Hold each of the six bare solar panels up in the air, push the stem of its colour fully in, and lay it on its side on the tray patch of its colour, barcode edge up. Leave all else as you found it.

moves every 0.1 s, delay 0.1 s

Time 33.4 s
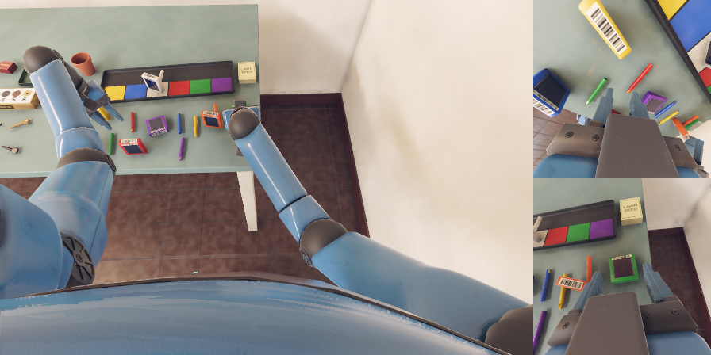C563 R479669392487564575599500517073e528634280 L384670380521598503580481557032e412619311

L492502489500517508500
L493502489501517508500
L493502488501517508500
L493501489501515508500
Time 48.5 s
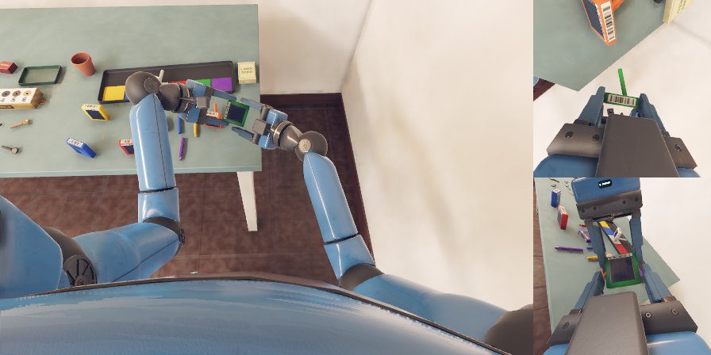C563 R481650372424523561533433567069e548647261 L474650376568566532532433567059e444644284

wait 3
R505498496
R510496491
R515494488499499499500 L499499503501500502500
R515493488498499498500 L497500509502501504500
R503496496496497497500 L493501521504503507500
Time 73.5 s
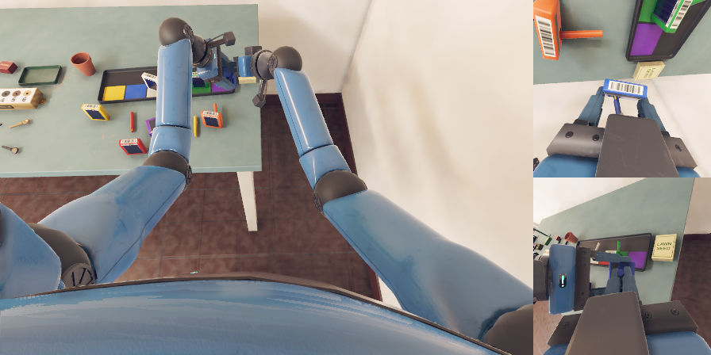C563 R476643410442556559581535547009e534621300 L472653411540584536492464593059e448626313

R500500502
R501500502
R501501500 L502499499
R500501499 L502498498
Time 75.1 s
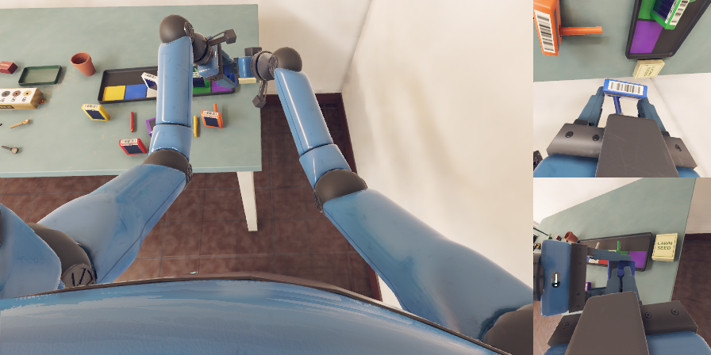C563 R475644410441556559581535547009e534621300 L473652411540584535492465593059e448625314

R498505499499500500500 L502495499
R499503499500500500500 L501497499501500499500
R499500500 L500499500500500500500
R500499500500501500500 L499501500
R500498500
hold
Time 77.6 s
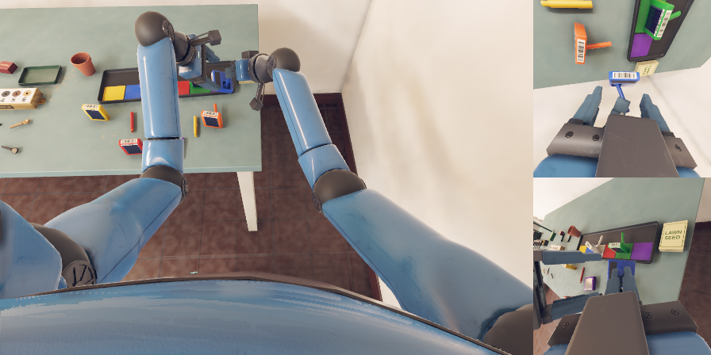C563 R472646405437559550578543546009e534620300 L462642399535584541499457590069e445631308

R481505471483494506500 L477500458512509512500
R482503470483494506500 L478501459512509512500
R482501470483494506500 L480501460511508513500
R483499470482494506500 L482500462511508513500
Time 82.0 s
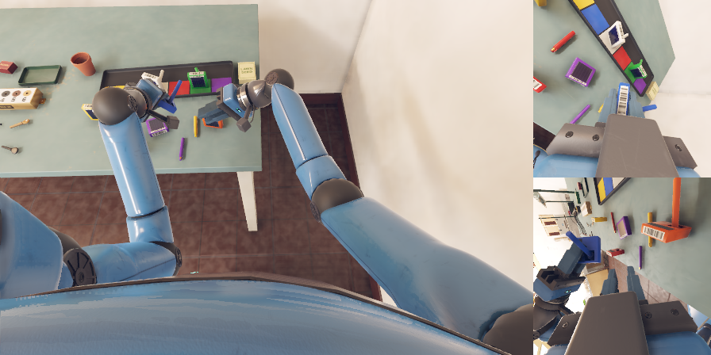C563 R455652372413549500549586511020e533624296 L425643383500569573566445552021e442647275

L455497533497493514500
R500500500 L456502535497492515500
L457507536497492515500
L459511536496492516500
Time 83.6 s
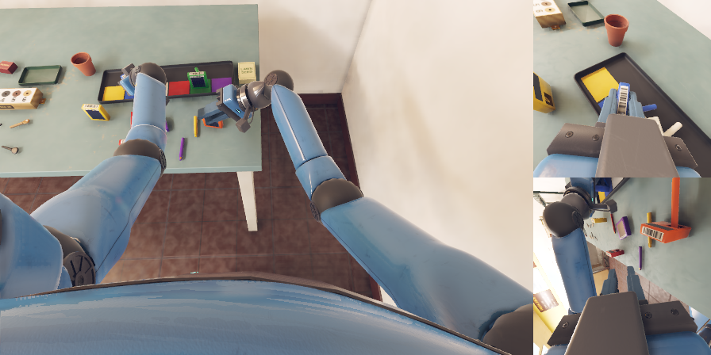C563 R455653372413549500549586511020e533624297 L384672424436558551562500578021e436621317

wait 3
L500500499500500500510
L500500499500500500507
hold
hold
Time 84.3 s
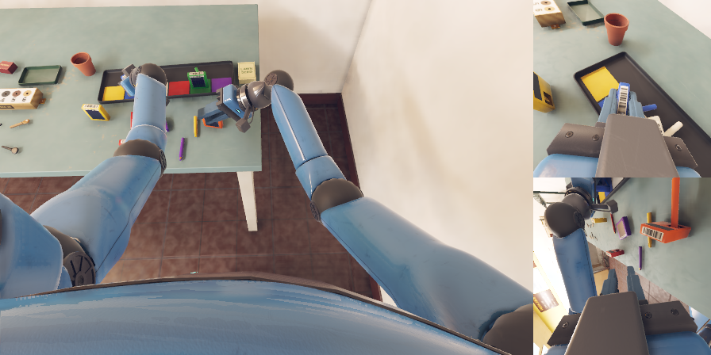C563 R455653372413549500549587511020e533624297 L384672424436558551562500578021e436621317

hold
L500499500
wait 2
R496498499499501500500 L501493499
R491497498497502500500 L502486498
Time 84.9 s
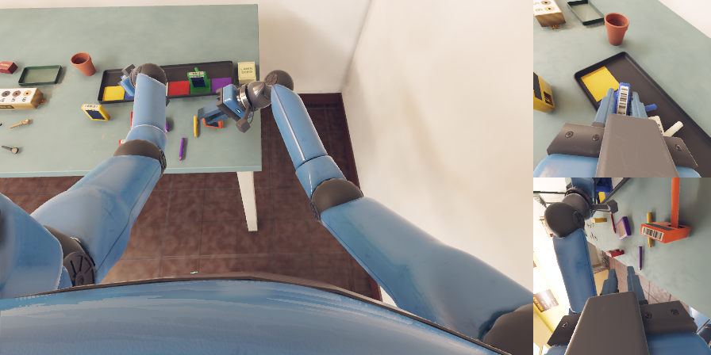C563 R455653372413549500549587511020e533624297 L384672424436558551562500578028e436621317

R485495496494504500500 L504477495500501500500
R479493495491506500500 L505471490500503499500
R476492495490507500500 L505477480499508499500
R474491495489507500500 L505487472497513499491
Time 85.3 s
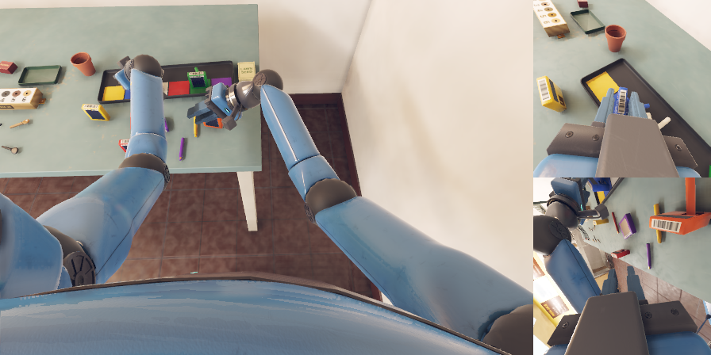C563 R447650370413549501549587498020e530623296 L386661421439558553565499576028e437626312

R474491495489507501500 L505497466497517498500
R474491495489507500500 L505503464497519498500
R475493494489507500500 L505509462497519499500
R475492495489507500500 L506511462497519498500
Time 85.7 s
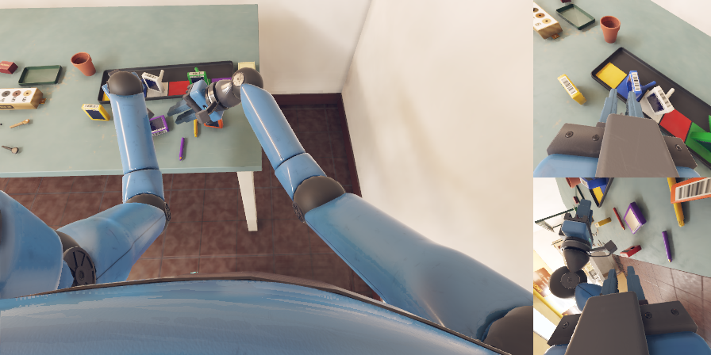C563 R436647368413550502548585478020e524620296 L388660405456563564583501556019e436638295

R475492495489507500500 L507513462497519498500
R476492495490507500500 L506516463497518498500
R479493495491506500500 L505517468497515498500
R484495496493505500500 L504514475498512499500
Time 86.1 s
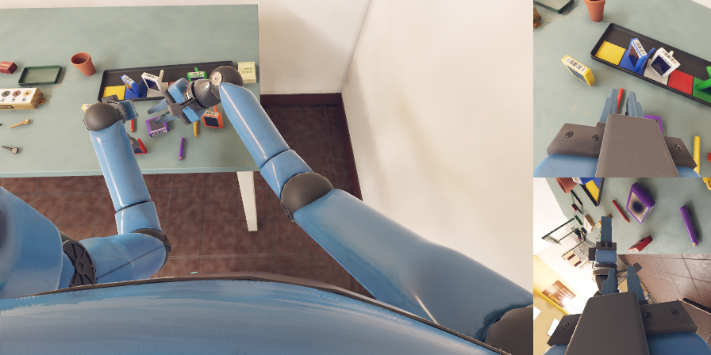C563 R425643366413550503545580459020e518617296 L391667389476567571595500531019e437646278

R491497498496503500500 L503509485499508499500
R497498500 L501504494
hold
R500500500 L500501500499500500500
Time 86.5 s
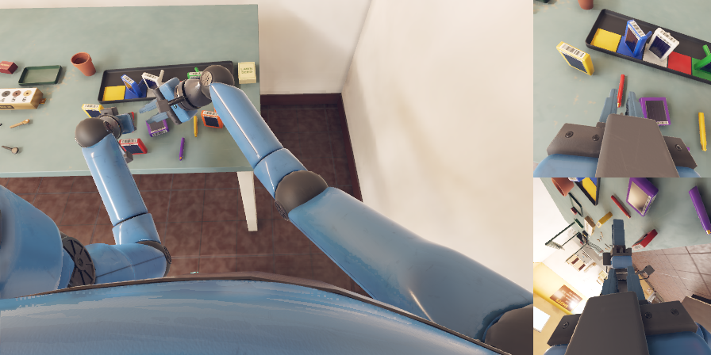C563 R421642365413550503543577453020e516615296 L392670384484568572598500522019e438647272

hold
hold
L500499499
hold
hold
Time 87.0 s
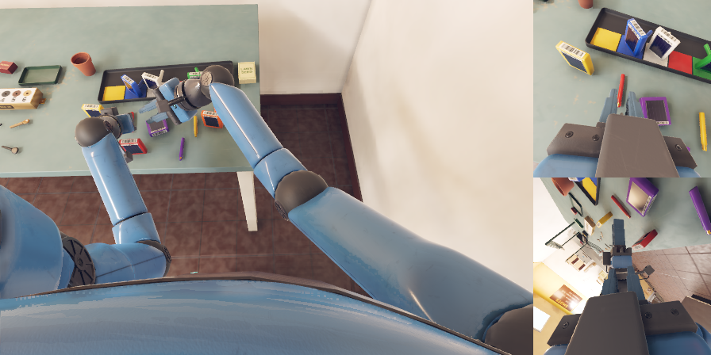C563 R421642365413550503543577454020e516615296 L392670384484568571598500522019e437647272

hold
L499507503498500500500
L499514506496500499500
L498518508496500499500
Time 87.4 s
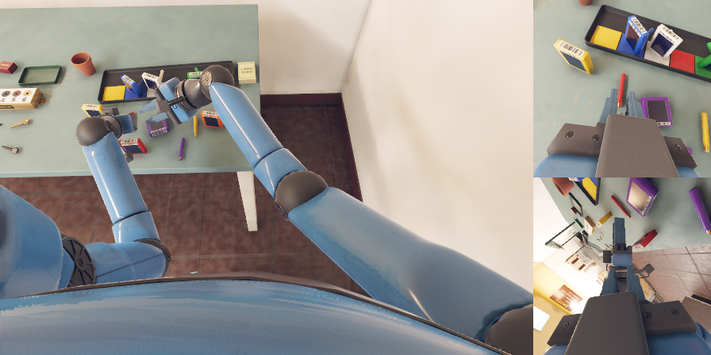C563 R421642365413550503543577454020e516615296 L392672384484570570598500522019e437647273

L498519509496500499500
L499514506
L500506503
hold
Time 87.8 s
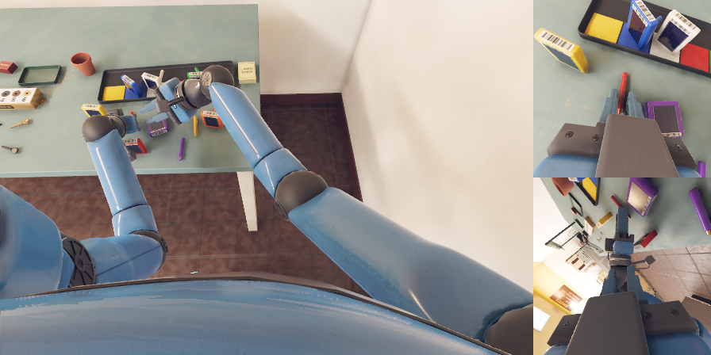C563 R421642365413550503543577454020e516615296 L391679387485573566598500522019e435646277

hold
L500499499500500500481
L500500500
hold
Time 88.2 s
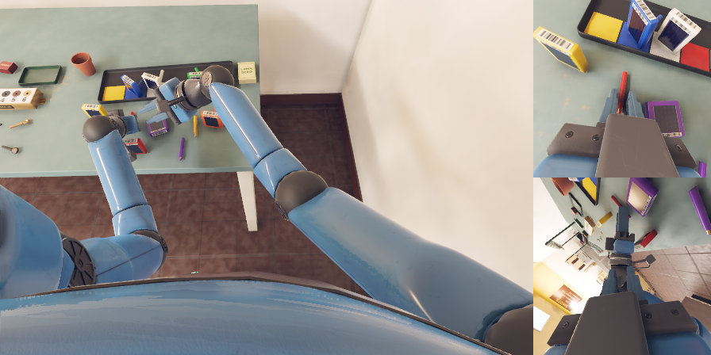C563 R421642365413550503543577454020e516615296 L391679387485573567598500522019e435646277

hold
hold
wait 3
R504500500498500500500 L500495499
R509499501496500499500 L501489498500501501500
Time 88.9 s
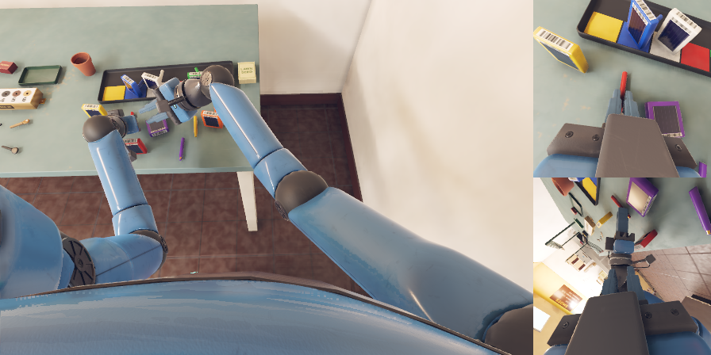C563 R421642365413550503543577454020e516615296 L391679388485573567598500522008e435646277

R517498503494500497500 L505483496500504503500
R523497504492499496500 L509479494500507506500
R524498504491499496500 L513480490500511509500
R520499503492499497500 L516482488501514511500
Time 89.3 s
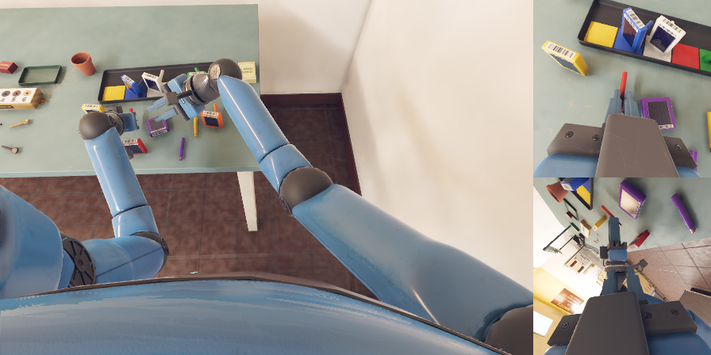C563 R428642366415553498546571447020e518614298 L393673386485572567599504516008e436646276

R512499502495499498500 L518483487501515511500
R504499500498500499500 L518483486500515512500
R501499500 L517484486500515512500
L518484486501515511500
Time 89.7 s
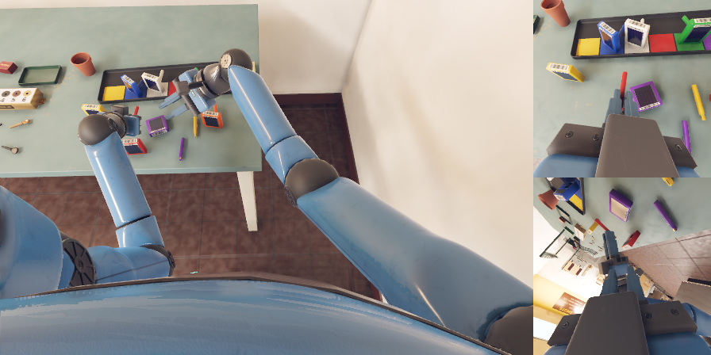C563 R434641367417556493548565442020e520613301 L401665380488570571597522495008e440648269

L518483487501515511500
L518483487500515512500
L518484487500515512500
L518484487501515512500
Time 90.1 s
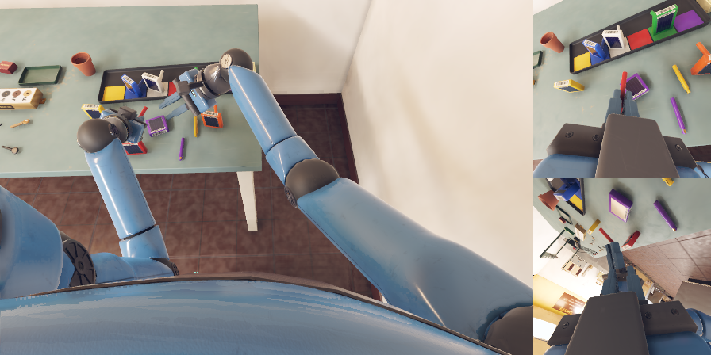C563 R434641368417556493548565442020e520613301 L409658374493568573588539473008e443649264

L518484486501515511500
L519483486500515511500
L519484486500514512500
L518484487501514512500
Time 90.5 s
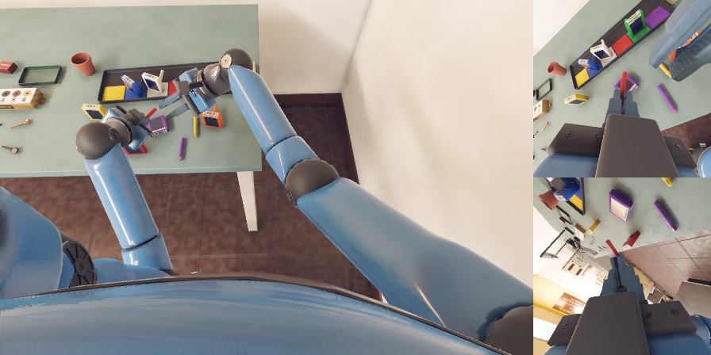C563 R434641368417556493548565442020e520613301 L417650368498566575571554455008e445650259

L515486488501513510500
L513488490500511508500
L508493494500507505500
L504497497500503502500
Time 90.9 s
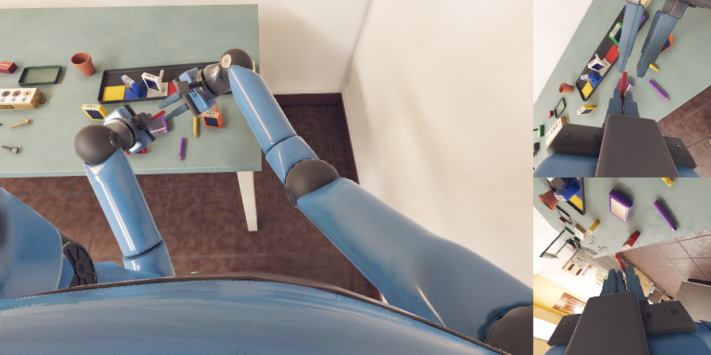C563 R434641368417556493548565442020e520613301 L424644363502565576552564443008e446650256

hold
hold
hold
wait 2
R495504499
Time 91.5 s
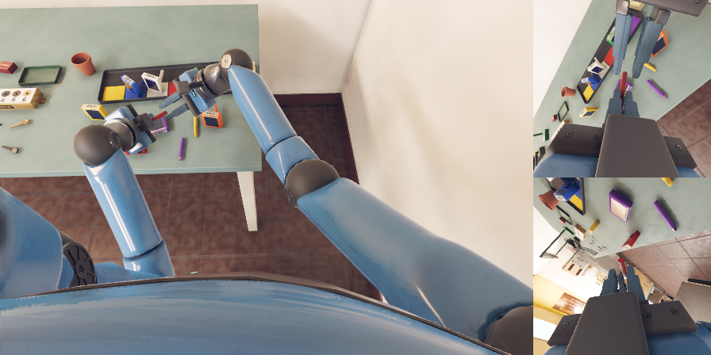C563 R434641368417556493548565442020e520613301 L425643362502565576549565442008e447650256

R489508499
R485510499
R485510498
R489507498
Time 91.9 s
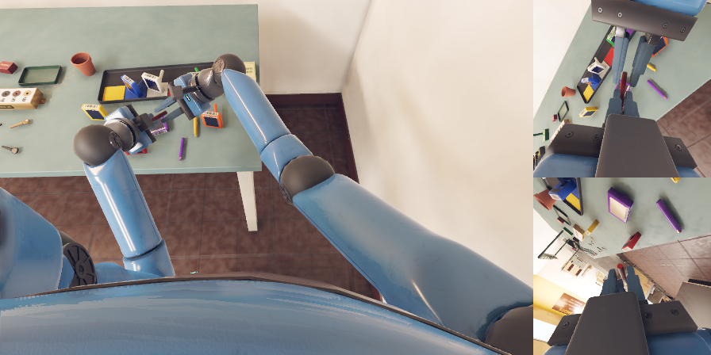C563 R429645367417556493549565442020e518610302 L425643362502565576549565442008e447650256

R495503500
hold
hold
R500500499500500499480
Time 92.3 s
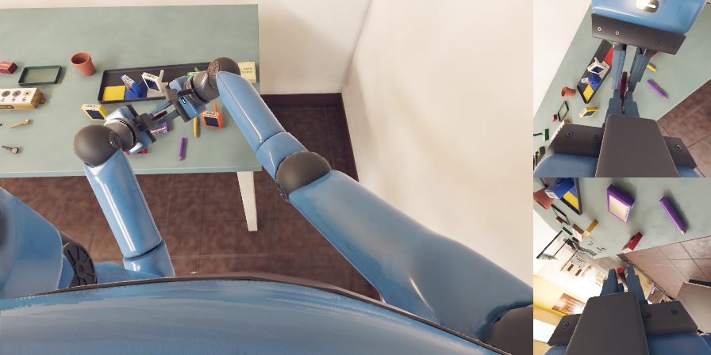C563 R427646367417556493548565442020e516608302 L425643362502565576549565442008e447650256

R500500499
R500500500500500500500
hold
hold
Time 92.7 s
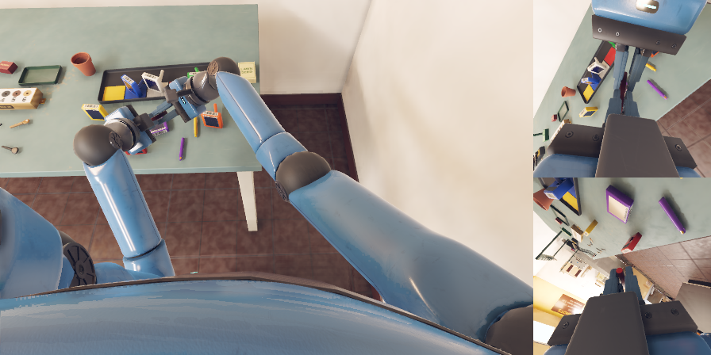C563 R427647367417556493549565442009e516608302 L425643362503565576549565442008e447650256

L500499500
hold
hold
L500499500500500500511
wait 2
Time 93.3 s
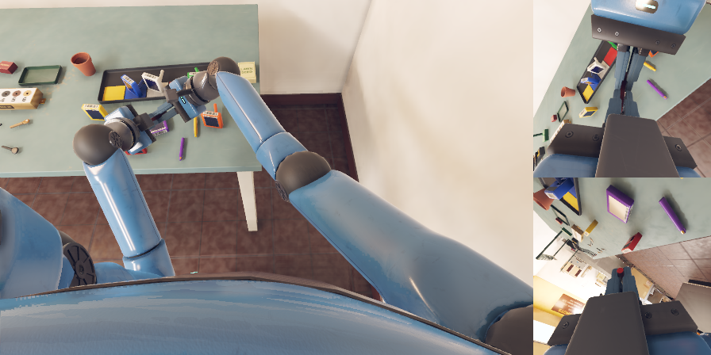C563 R427647367417556493549565442009e516608302 L425643362503566575549565442008e447650256

hold
hold
hold
R504496500 L498497494
R509492500501500500500 L496493489500500501500
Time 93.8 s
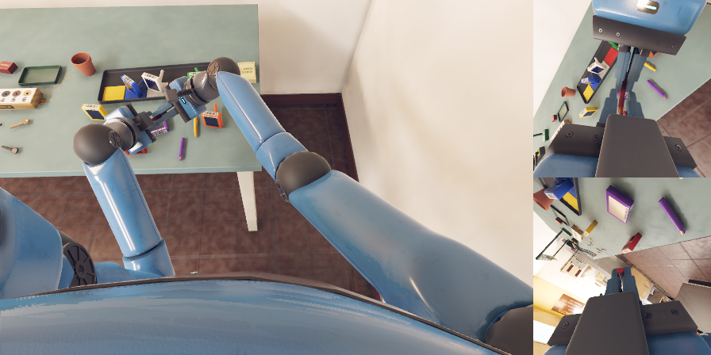C563 R427647367418556493549565442009e516608302 L425643362503566575549565442019e447650256

R516486499503499500500 L495492485498500503500
R522481499504499501500 L494494485495499505521
R524478500504498501500 L494500491492499509500
R525477500505498500500 L495506499490499513500
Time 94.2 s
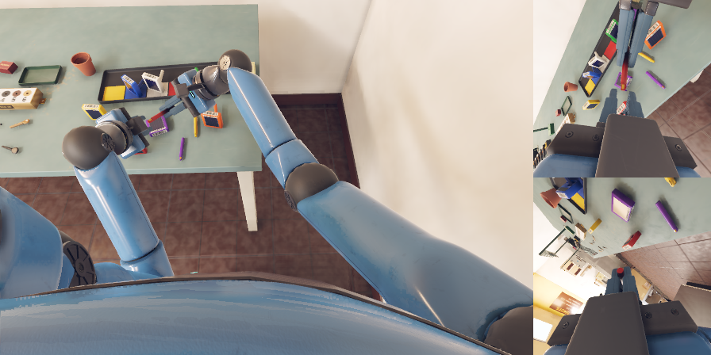C563 R435640367417556495549568445009e520614300 L422640356498569572545565439019e447650255

R525476501505498500500 L495510503488498514500
R524476501505498501500 L495511503487497514500
R523475502506497501500 L495509503488498515500
R522474502507497500500 L496509502488498515500
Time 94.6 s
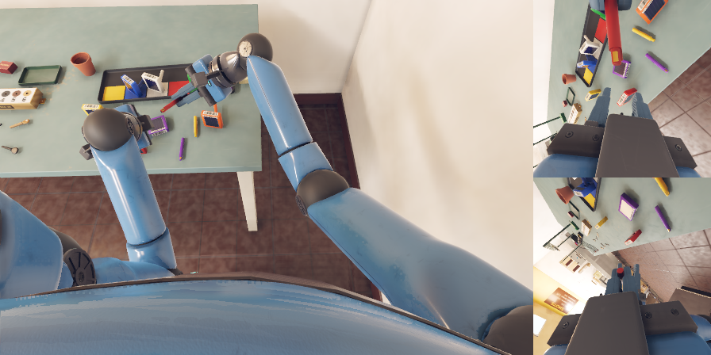C563 R446629367417556498550573453009e526618299 L420645356480579558534561429040e446650261

R521473503507497500500 L496509502488498515500
R520473503508497501500 L495509503488498515500
R519472504508497501500 L495509503488498514500
R518471505509497501500 L496509503488498514500
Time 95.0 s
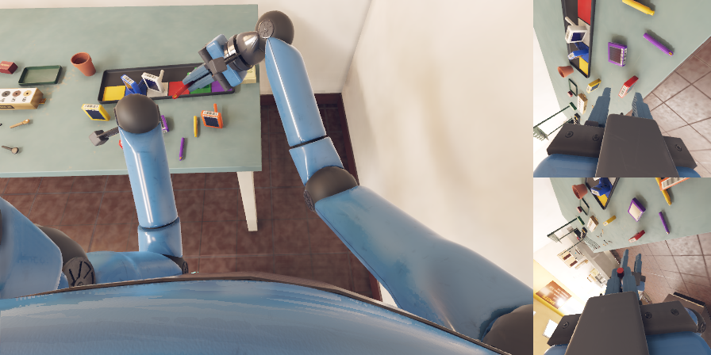C563 R455617369417555501551578464009e530619300 L418649358460581542522554419040e447649268

R514470506510497501500 L496508503488498515500
R509471506510497500500 L495507502488498515500
R502475508510497500500 L495507502488498514500
R497479508509497501500 L496507503488498514500
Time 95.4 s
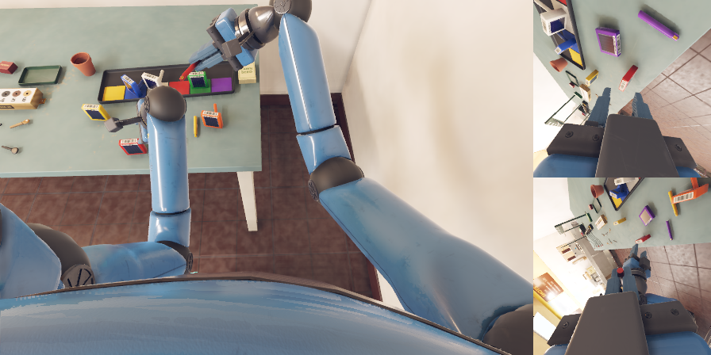C563 R461604372416554505552583478009e532616304 L416653359441576526514541410040e448648274

R495487506507497501500 L496507503488498515500
R495493503504499500500 L496507503488498515500
R497497501502500500500 L496507503488498514500
L496506503488498514500
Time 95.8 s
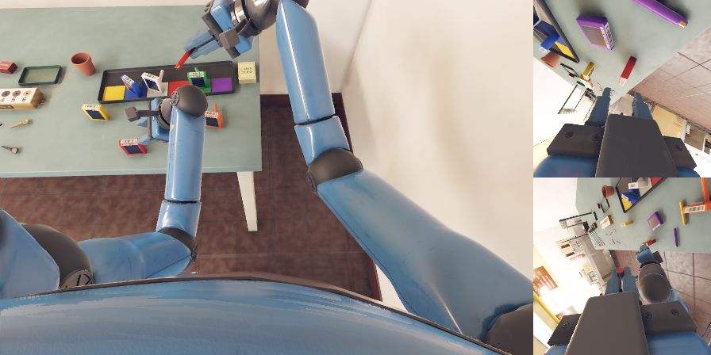C563 R459600374416553507552584487009e530612306 L414656360424565510510526404040e451646279

L497506503488498514500
L497505503488498514500
L497505503488498514500
L497505503489499513500
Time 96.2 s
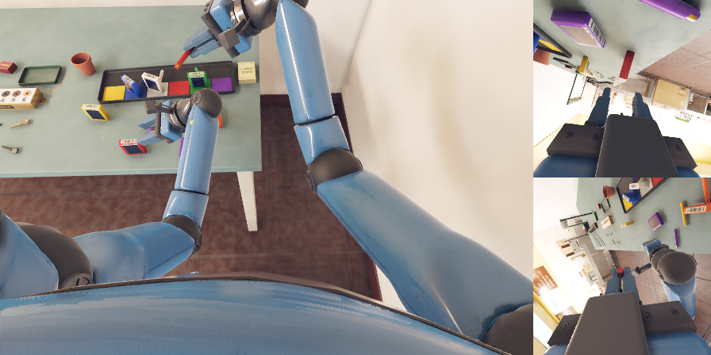C563 R459599374415553508552585488009e530612306 L412658362413550498509512401040e453644285

L498504502492499510500
L499502502495499506500
L499500501498500503500
hold
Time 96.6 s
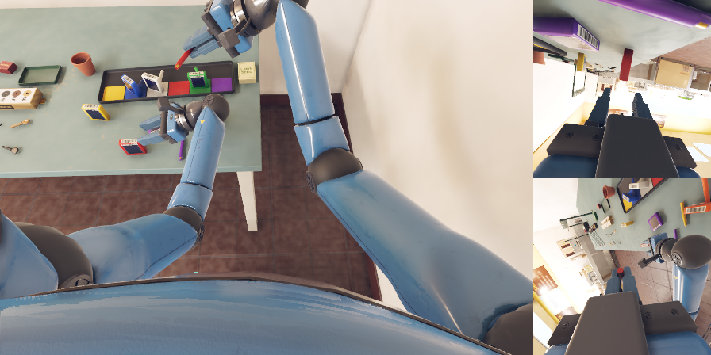C563 R459599374415553508552585488009e530612306 L412660363407534491510500400040e454642289

L500500499
hold
hold
hold
L496506500
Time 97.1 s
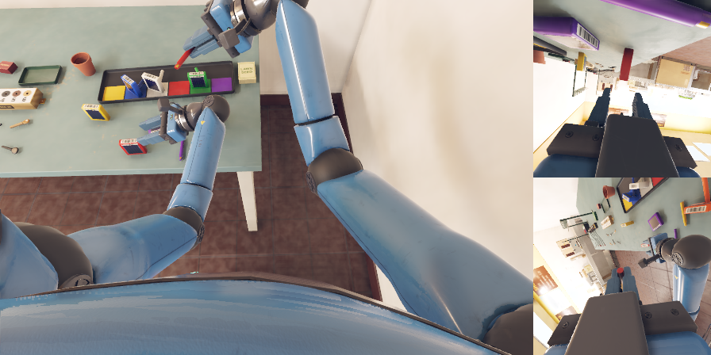C563 R459599374415553508552585488009e530612306 L411660363406534491509500400040e454642289

L491513499
L487518498
L486520498
L488517498
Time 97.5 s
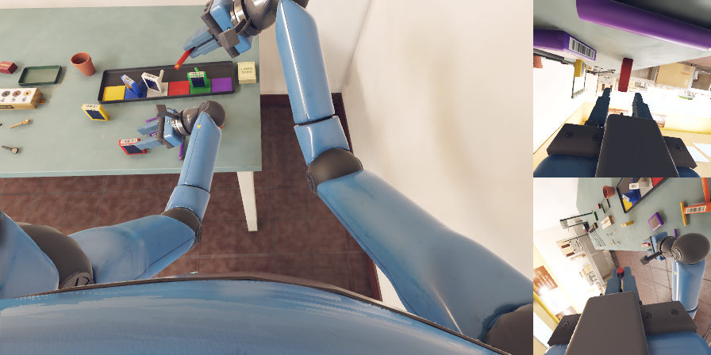C563 R459599374415553508552585488009e530612306 L407666363406534491510500400040e453642289

L492512499
L497506499
hold
L500499500
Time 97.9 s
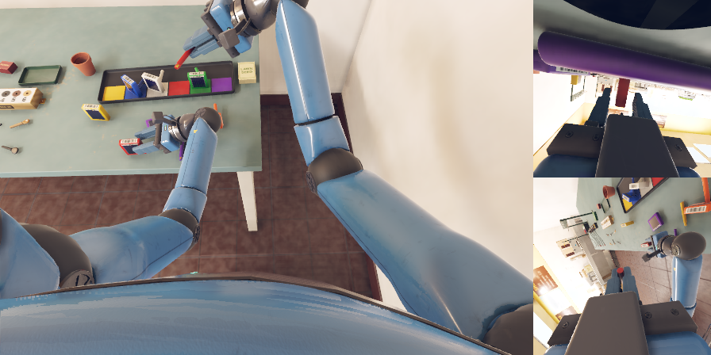C563 R459599374415553508552585488009e530612306 L404671362406534491510500400040e452642288

L500499500500500500468
hold
hold
L500500500
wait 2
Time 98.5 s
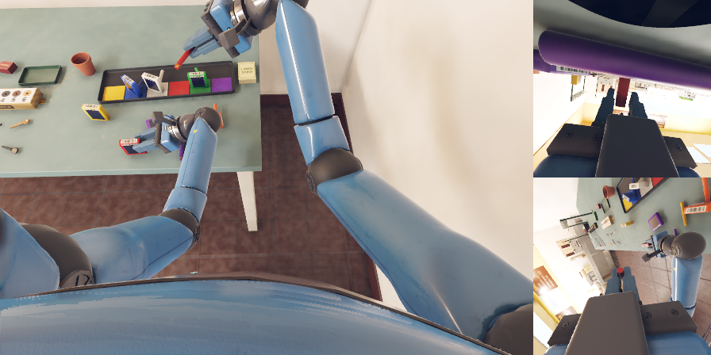C563 R459599374415553508552585488009e530612306 L404671362406534491510500400028e452642288

hold
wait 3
R501501500501499501500 L500495500
R503503500503499502500 L501490500500501499500
R506506501506498504500 L505486500501503496500
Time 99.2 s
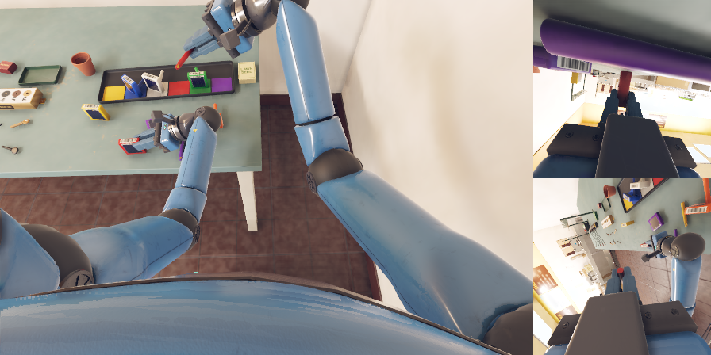C563 R459600374415552507551585489009e531612306 L404670362406534491510500400017e452642288

R507509501508497505500 L509485501502506494500
R508510501509496506500 L514488502503509491500
R508510501509496506500 L518493502504512489500
R508510501509497506500 L519494502505513488500
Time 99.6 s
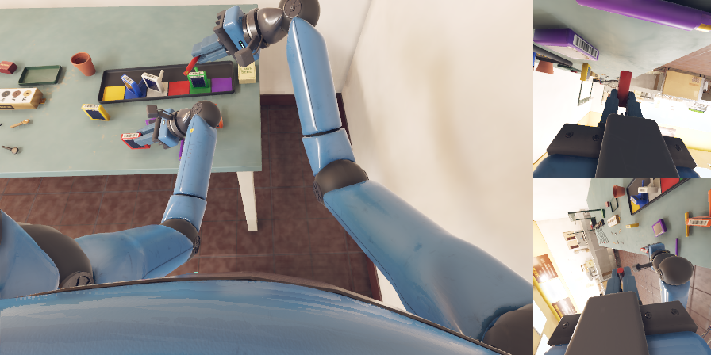C563 R462604375411544509544590502009e534617303 L409664363411545503498503400017e452644283

R508511501510497506500 L519495502505513487500
R509511500510496506500 L520495502504513487500
R509511501509496506500 L520495502504513487500
R508511501509496507500 L520495502504513487500
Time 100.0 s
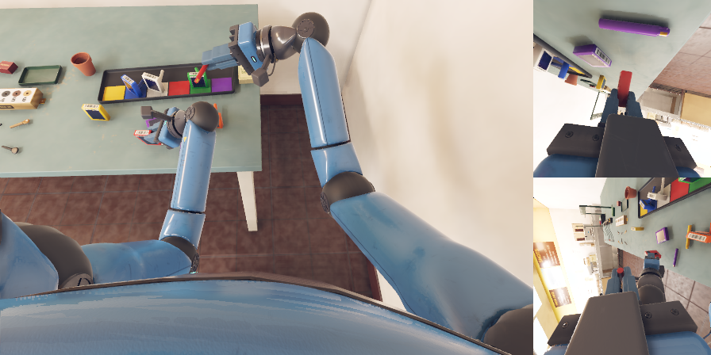C563 R465608375407535510537592516009e538622300 L417662364422559521482511402017e452647275

R508511501509496506500 L520495502505513487500
R509510501510496506500 L521494502505513487500
R509510500510496506500 L521494501504513487500
R509511500509497506500 L521494501504513487500
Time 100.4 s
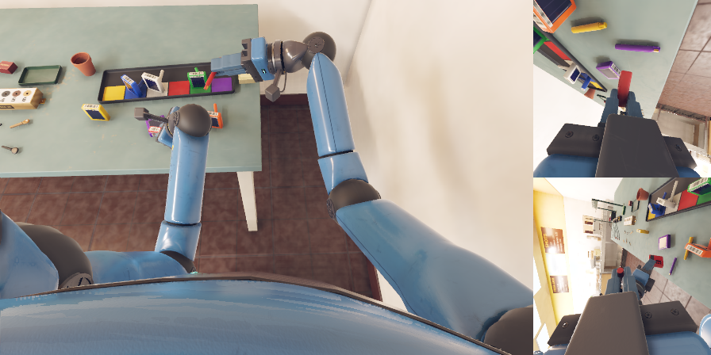C563 R470614376403523508525591534009e542625297 L427660365445572542464525410017e450649268

R508510501509497506500 L521493501504513487500
R508510500509496506500 L522493501504513487500
R509511500509496506500 L522493501505513486500
R509511500510496506500 L521493501505513486500
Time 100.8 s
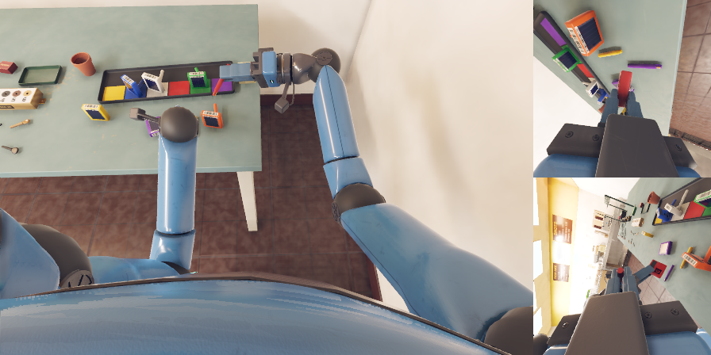C563 R473618376401513505514587547009e544627296 L437657365470578555453539420017e449649263

R509511500510496506500 L522492500505513487500
R509510500509496506500 L522492500504513487500
R509510500509497506500 L522492500504513487500
R509511500509497506500 L522492500505513487500
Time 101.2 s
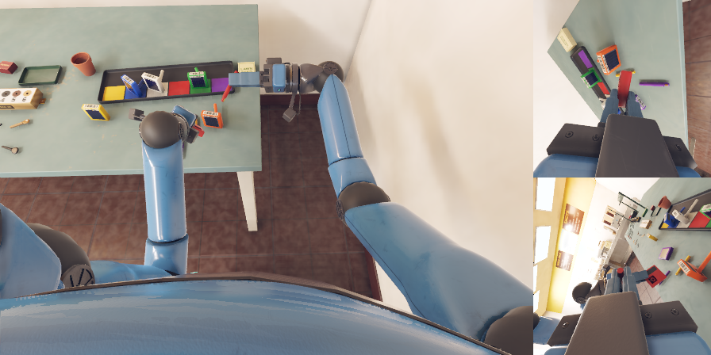C563 R478623376400503501503580560009e547627296 L447653366498577564448554433017e448650260

R509511500509496506500 L522492499505513487500
R509510500510496506500 L522491499504513487500
R508511500509496505500 L522491499504513487500
R503514498507497504500 L522491499504513486500
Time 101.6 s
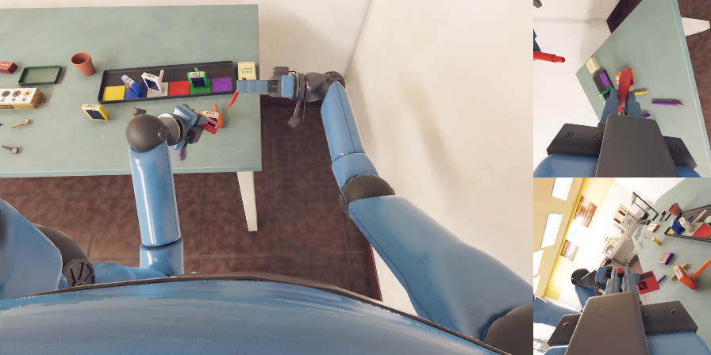C563 R482628376400494495492570571009e548624299 L457650365526570567449568448017e448650258

R498515495505498503500 L521491498504513487500
R496512495 L518491498504512489500
R496508496 L514492498504509491500
L509496498502505494500
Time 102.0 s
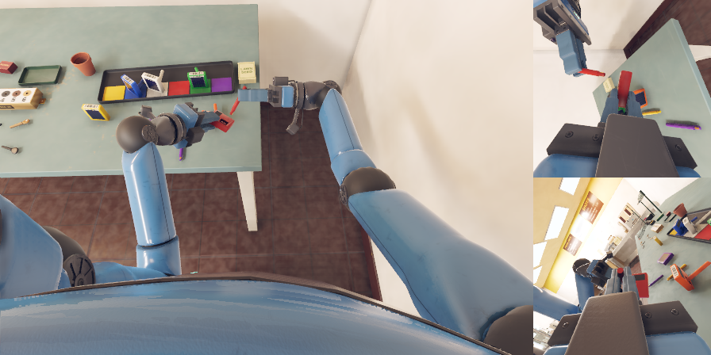C563 R481634375401491492488565575009e548622302 L465646365550559564454580462017e447650258

R499501499 L504499499501502497500
hold
hold
hold
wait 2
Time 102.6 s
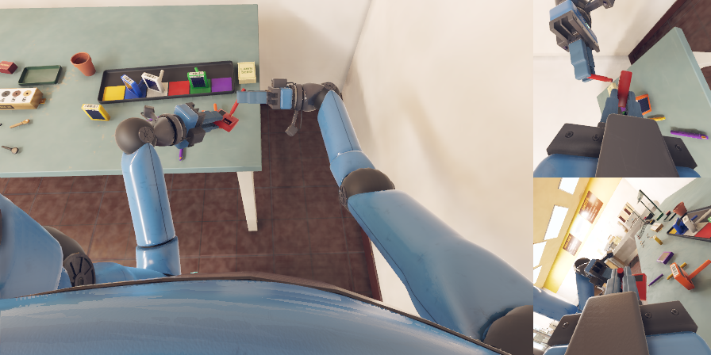C563 R480635374401491492488565575009e547622301 L467645364554556563456583465017e447650258

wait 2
R499501499 L501498501
R498502498
R498502498 L502498502
R499501498501499499500 L502497502
R499501498
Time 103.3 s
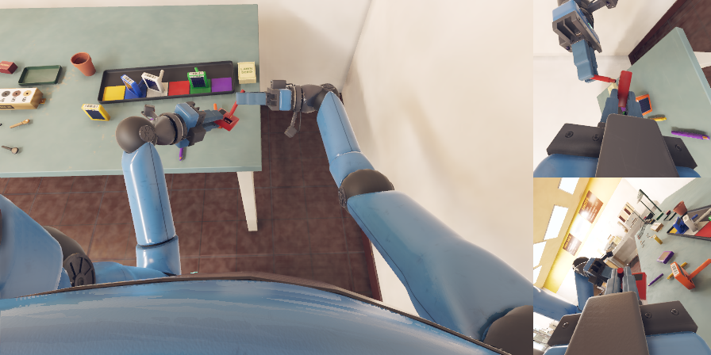C563 R480636374401491492488565575009e547622301 L468645365554556563456583464017e447650259

R499501499500500500500 L501498501
R499501499
R499501499 L501498501
R499501498 L501498501
